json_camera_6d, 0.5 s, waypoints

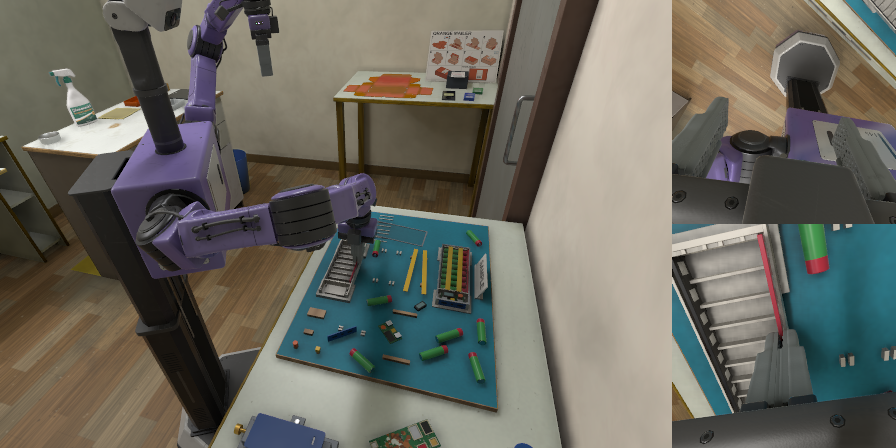R 60 90 1008, 5 80 59, 96 14 -26, 2. L -186 -419 974, 5 81 59, 19 57 -80, 94. Base. Camera 723, -5 -81 -59
{"right": {"position": [0.060, 0.090, 1.008], "rotation": [0.291, -0.579, 0.762, 0.956, 0.138, -0.260], "gripper": 0.002}, "left": {"position": [-0.186, -0.419, 0.974], "rotation": [0.980, -0.153, 0.124, 0.190, 0.570, -0.800], "gripper": 0.094}, "base": [0.000, 0.000, 0.000]}

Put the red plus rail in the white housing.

{"right": {"position": [0.061, 0.092, 1.009], "rotation": [0.292, -0.574, 0.765, 0.955, 0.129, -0.267], "gripper": 0.042}, "left": {"position": [-0.186, -0.418, 0.974], "rotation": [0.980, -0.154, 0.124, 0.190, 0.570, -0.799], "gripper": 0.094}, "base": [0.000, 0.000, 0.000]}
